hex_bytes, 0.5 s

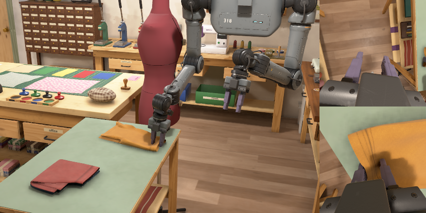R -4 780 1616, -9 100 4, -91 -9 40, 33. L 298 526 1413, -20 94 -28, -83 0 56, 44. Base. Camera 795, 0 35 94, 100 -1 0

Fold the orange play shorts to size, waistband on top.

7FD83C80879F80B7FFBCF800800800800800800876800800800
